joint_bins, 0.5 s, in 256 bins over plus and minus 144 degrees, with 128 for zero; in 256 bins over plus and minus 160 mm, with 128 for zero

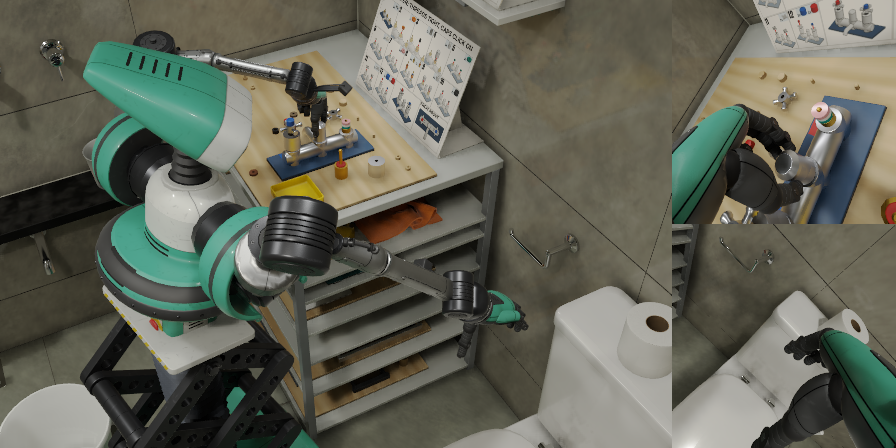R joints 25 147 -51 128 -7 13 129, 362 -468 932, 0 0 -100, 100 0 0, 96, tips 15 -12 123, 21 106 124, 4 106 125, -13 107 122, -28 104 102. L joints 120 55 -109 112 62 -88 98, 546 257 936, -1 0 -100, -75 -66 0, 28, tips 14 -22 125, 24 -66 126, 6 -65 125, -10 -40 66, -21 -39 60. Torso joints 199. Base. Camera -407 -1041 2045, 45 59 -67, 77 -63 -4

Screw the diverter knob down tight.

128 128 128 128 128 128 128 255 128 128 128 128 128 128 128 128 128 128 128 128 128 128 128 130 134 127 131 128 140 110 27 130 113 124 127 134 126 128 135 126 128 128 126 128 128 126 127 128 128 128
